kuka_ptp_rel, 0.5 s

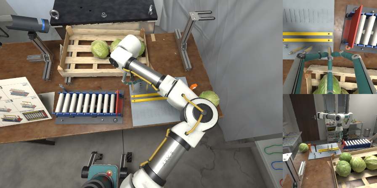R joints 111 45 -100 101 100 -88 -13, 631 -218 150, 0 0 -100, 36 93 0, 10, tips 0 -12 197, 10 6 198, -9 6 198. Torso joints 256. Base. Camera 227 -263 868, 41 -2 -91, 3 -100 3

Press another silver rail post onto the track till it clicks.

PTP_REL {A1 2.65, A2 -1.04, A3 2.21, A4 0.25, A5 2.79, A6 -3.33, A7 1.65}
GRIP(26.5)
